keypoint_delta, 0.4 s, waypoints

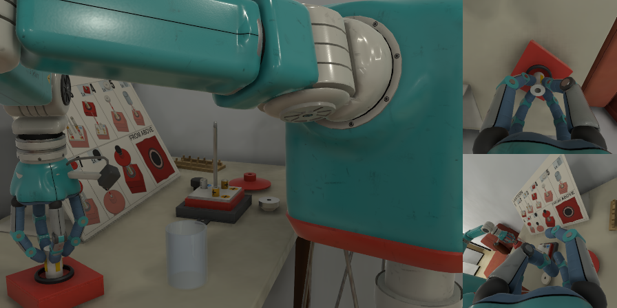R 87 136 1157, -95 17 -26, 17 99 5, 6, tips 0 23 85, 20 0 123, 0 43 123, -20 0 123. L -237 290 642, 0 100 0, 59 0 -81, 17, tips 0 13 123, 17 0 123, 0 -17 123, -13 0 123. Base. Camera 357, 0 24 97, 100 0 0

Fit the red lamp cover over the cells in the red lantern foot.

R500500500501504500500495500t500500499i500500500m500500500r500500501 L520448532490500515506500487t500490495i486500493m500514493r514500493
